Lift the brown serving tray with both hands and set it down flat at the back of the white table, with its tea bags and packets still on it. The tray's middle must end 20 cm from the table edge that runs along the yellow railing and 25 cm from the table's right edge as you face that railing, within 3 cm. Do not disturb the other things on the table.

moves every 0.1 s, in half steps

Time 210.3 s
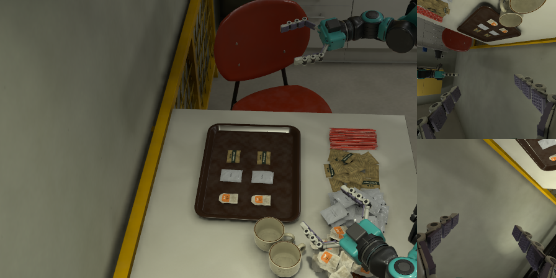C544 R547725573402507480522525405116e659646552 L555751446452516586422538450116e625661415

R503498500 L503496500
R503500500503500500500 L501498502498500501500
R501502502506498498500 L498500504495502503500
R501510502513496498500 L492504510489504505500
R501518504524492496500 L487508516481508508500
R499530506535490495500 L482514523472512512500
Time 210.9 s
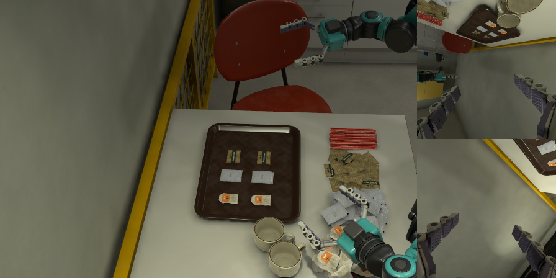C544 R547727574403509478524531408116e658646553 L554752447454519586420534450116e625661417

R499540508546484492500 L476520532464516515500
R499552508558480489500 L469528539453520520500
R497564509570474488460 L460534545445526526460
R497572509578470487460 L457538550439534531460
R496580512583464486460 L452542553434540534460
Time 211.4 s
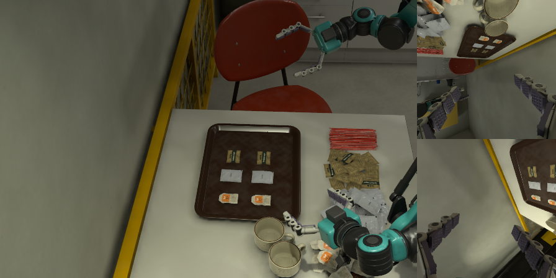C544 R546738575408526472538563432108e655648556 L547759455463541583410505457116e625658425

R496582512586460487460 L450546557431548538500
R496584512587456485460 L450546557430552539460
R498584511586454484472 L450548557431556541460
R498584511585452485500 L450548554432560543476
R498584511582450484500 L449550553433564544500
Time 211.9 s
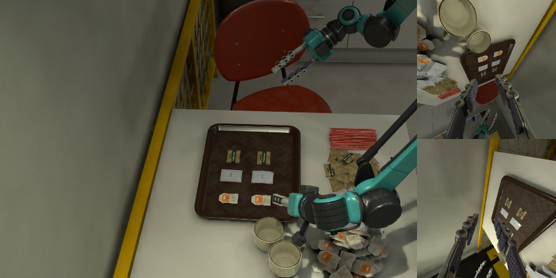C544 R545754577419550469556582487040e650651559 L537768465475568569405471494043e622657437

R496584512581448483500 L449550553435568543500
R498584511578444482500 L449550553434570541500
R498584511577442481500 L451552552435574540500
R499584513574442480500 L451552552435576540500
R498582511573440478500 L452554550437580539500
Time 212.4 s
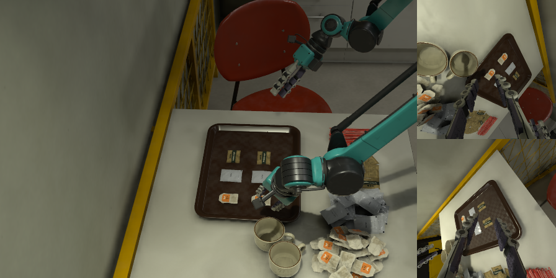C544 R544774580439576478555561558040e642655560 L525781477480589540433458561040e617661448

R498580511570440478500 L451554549439580538500
R500576510564442477500 L454554546442580536500
R500570510557446477500 L458550541446574531500
R499562508551452479500 L465544537451566527500
R500552507542460480500 L472536529457556523500
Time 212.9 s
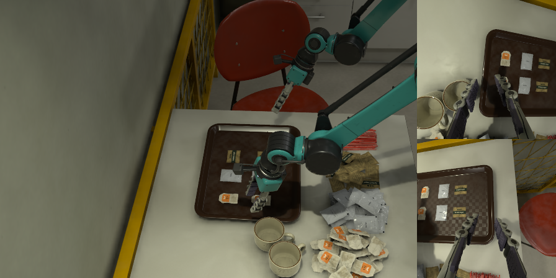C544 R543790583457590494529520594040e632661559 L516792486473595514486481597040e610668460

R501540504535466483500 L477528523467546518500
R501528502525474487500 L484520516475534513500
R501518502516482491500 L490514510482524510500
R502510499508490494500 L495508506
R502504499505496497500 L498502504495506503500
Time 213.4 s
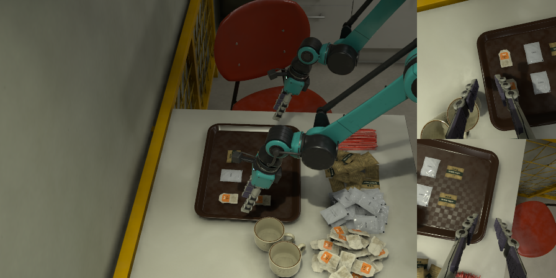C544 R543797583466594503512501599040e627665557 L512797490466594504511499599040e607672466

L500498500498502501500
hold
hold
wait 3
R503492498 L503494498
hold
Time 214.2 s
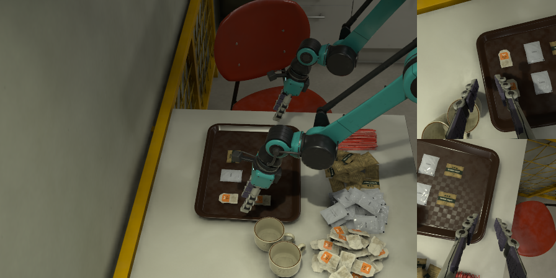C544 R543797583466594504512500599040e626665557 L512797490466594504512500599040e607673466

hold
hold
hold
R499510498 L498510497
R496526498 L495524493
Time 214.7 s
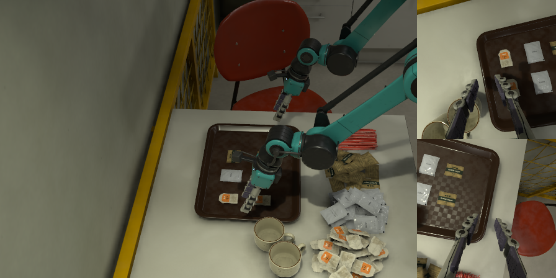C544 R543798583466594504512500599040e626665557 L512798490466594504512500599040e607673466

R493548497 L493548493
R492562499 L491562494
R494564499 L494566495
R497556500 L497558495
R499542498 L500542497
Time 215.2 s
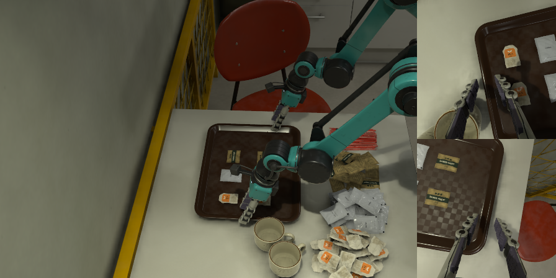C544 R542810583466594504512500599040e619674559 L510810489466594504512500599040e601681467

R502526499 L502526499
R502514499 L502514499
hold
hold
R502496499501500502460 L502496499500502500460
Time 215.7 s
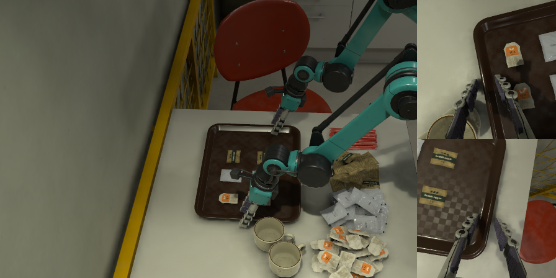C544 R542813583466594504512500599040e617677560 L510813489466594504512500599040e599684467

L502496499
hold
hold
hold
hold
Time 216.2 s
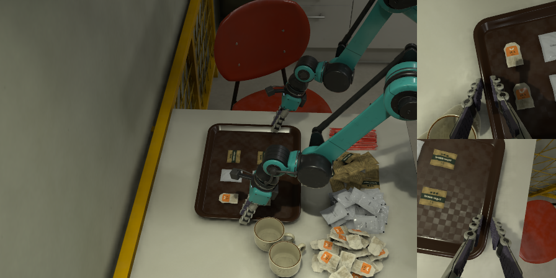C544 R542813583466594504513500599019e617677560 L510813489466594505512499599019e599684467

R502496496500498500500
hold
hold
R500498497
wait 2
R500484497 L500484500
R499468498 L498468501
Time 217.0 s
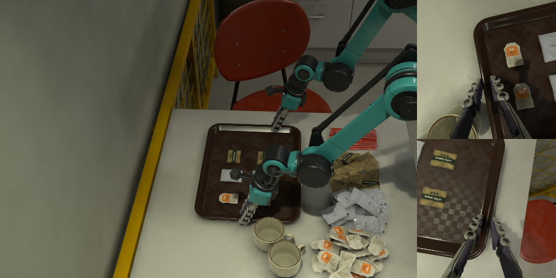C544 R542813583466594503513501599018e617677561 L510813489466594505512499599019e600684467

R492438503 L492438506
R485418506 L487418509
R476418512 L479420515
R473436514 L474436516
R478460510 L480462514
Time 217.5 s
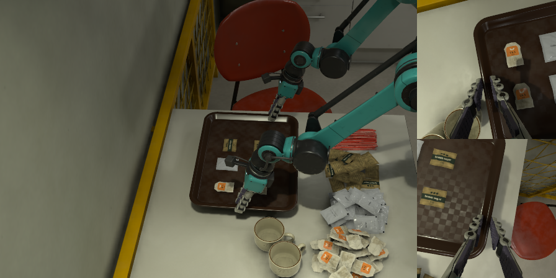C544 R539800585467594503513501599018e623669559 L507800491467594505512499599018e604677466

L489478508
hold
hold
hold
hold
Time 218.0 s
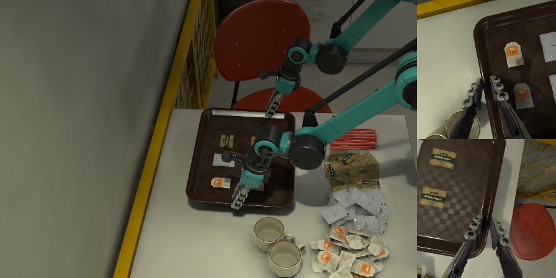C544 R537798586466594503513501599018e624668559 L505798492466594505512499599018e604677466

R491494501 L493496505
R479494508 L481494511
R454494522 L457496525498500501500
R434496534 L436498537
R416508544 L421508548
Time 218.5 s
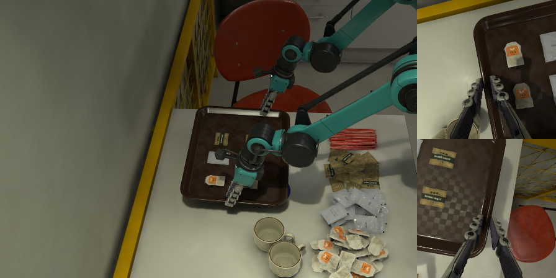C544 R533798589466594503513501599018e621671560 L501798494466594505512499599018e602680468

R413520546 L418522550
R427540539 L429540542
R446554528 L450556533
R469558515 L472558519
R485552506 L487554509
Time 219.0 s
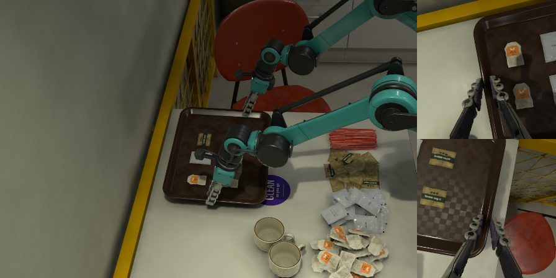C544 R517807597466594503513501599017e613684564 L486807503466594505511499599018e594696472

R494538499 L498540504
R498524497 L501526502
R499512496 L503512500
hold
hold
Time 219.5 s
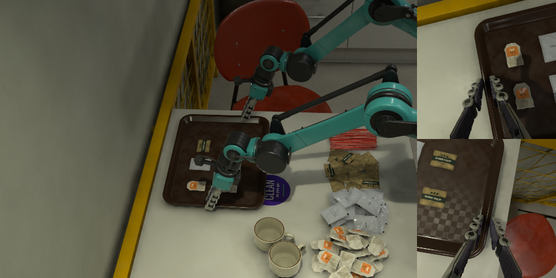C544 R517812598466594504513501599016e611689565 L485812503466594504511500599017e593701472

hold
R499502496501496502528 L502502503500502500527
hold
hold
hold
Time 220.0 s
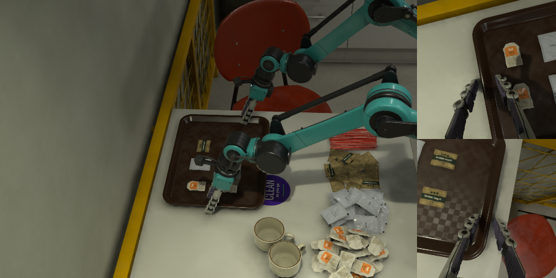C544 R516813597465594504512500599044e611689565 L485813503466594505512500599044e593702473

hold
hold
R502488499 L502490496
R502478499 L502478496
R506452498 L507454495
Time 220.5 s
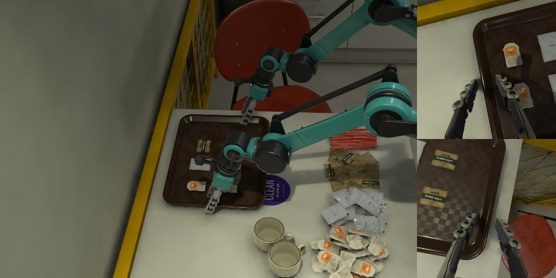C544 R516812597465594504511500599044e611689565 L485812503466594504512500599044e593701472

R514422495 L514424495
R528400495 L527400496
R546388492 L544388494
R564390490500500500540 L562390491500500500540
R581400487500500500540 L580400488500500500540
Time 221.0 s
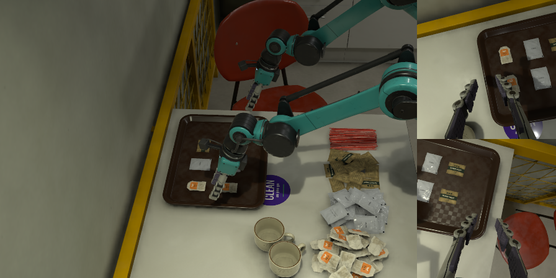C544 R522794597465594504511500599044e620674562 L491794503466594505512500599044e600685471

R581420487500500500540 L581420487500498500540
R568444489500500500540 L570444488500498500540
R546466492500500500540 L548466491500500500540
R524484496502500499528 L524484496499500498535
hold
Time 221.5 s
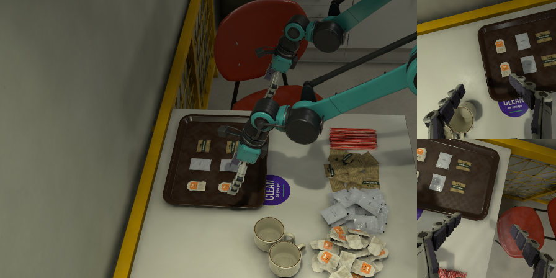C544 R535783595465594504511500599115e631662559 L504783501466594504512500599107e610671469

hold
L503496498500500500500
hold
hold
hold
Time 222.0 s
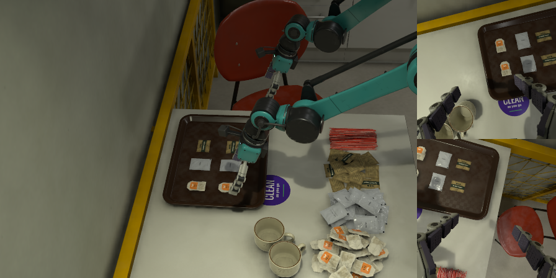C544 R535783595466594504511500599116e631662559 L504783501466594504512500599116e610671469

hold
hold
hold
hold
hold
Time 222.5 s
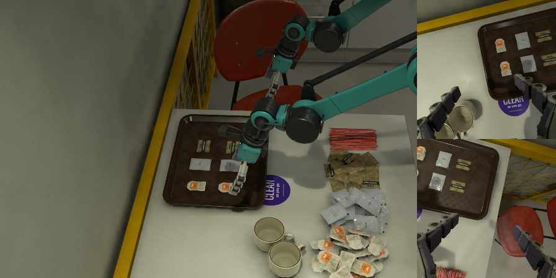C544 R535783595466594504511500599116e631662559 L504783501466594504512500599116e610671469

hold
hold
hold
hold
hold
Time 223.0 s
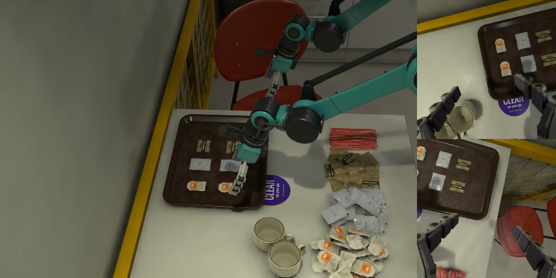C544 R535783595466594504511500599116e631662559 L504783501466594504512500599116e610671469

done
